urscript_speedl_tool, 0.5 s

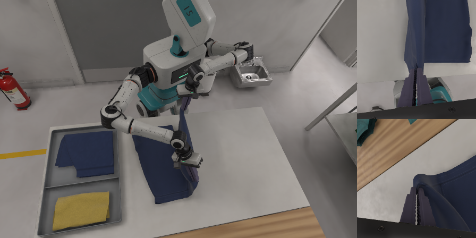R 192 1012 344, 41 85 -34, -79 51 34, 4. L 133 950 720, -8 100 -2, -96 -8 -28, 4. Base. Camera 1194, 9 83 56, 99 -11 0

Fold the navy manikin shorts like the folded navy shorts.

speedl(in_tool([-0.020, -0.023, 0.011, 0.01, -0.03, -0.04]), a=5) # right
rq_move(252) # right
speedl(in_tool([0.001, -0.014, -0.001, 0.00, 0.00, -0.05]), a=5) # left
rq_move(252) # left
set_base([-0.002, 0.000, -0.070])
